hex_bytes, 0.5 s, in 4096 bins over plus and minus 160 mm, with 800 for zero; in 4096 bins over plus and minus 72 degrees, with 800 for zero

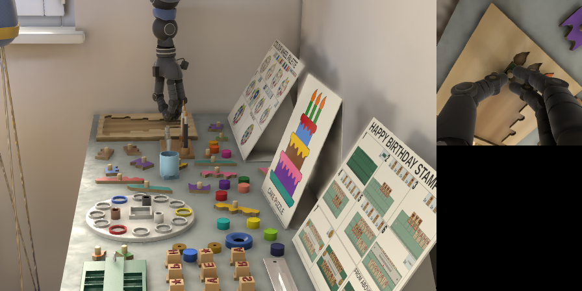R -142 608 2180, 4 100 -3, 66 -5 -75, 3, tips 0 -13 176, 15 15 178, -15 10 177. Camera 648, 1 31 95, 100 -2 0

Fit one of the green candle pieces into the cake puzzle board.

8068037FF800800800E6A8007B87FF80082180380085D80C
